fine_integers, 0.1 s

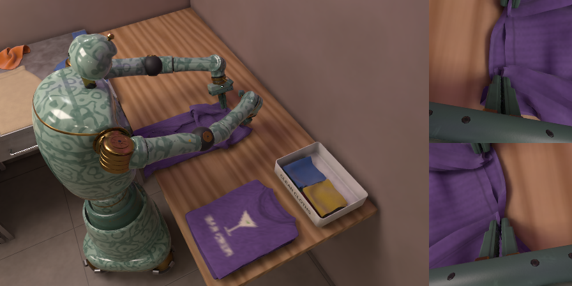R 651 -67 819, -5 39 -92, 100 1 -5, 6. L 647 66 818, -5 -39 -92, -100 7 2, 3. Base. Camera 64 -1000 1984, 28 58 -77, 88 -48 -3
65088,-6693,81868,-19831,-19781,-3565,593,64727,6555,81832,19181,-20463,3698,259,0,0,0

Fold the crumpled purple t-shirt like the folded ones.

64850,-6724,81598,-19822,-19785,-3508,686,64575,6631,81563,19187,-20458,3669,450,-2,1,2
